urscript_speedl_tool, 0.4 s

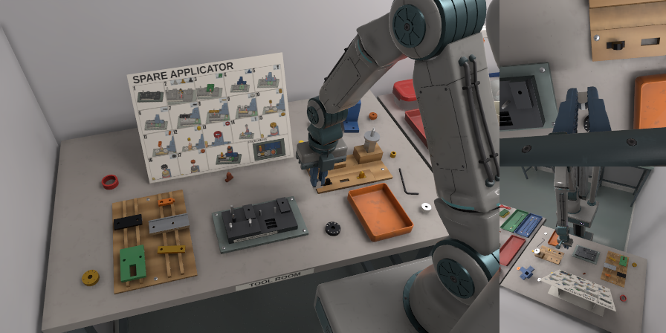R 154 792 714, 0 100 0, 97 0 24, 11. Base. Camera 1677, -2 72 69, 100 2 0

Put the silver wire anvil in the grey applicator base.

speedl(in_tool([-0.090, -0.197, 0.004, 0.00, 0.00, 0.00]), a=5)
rq_move(255)
set_base([0.000, 0.000, 0.000])
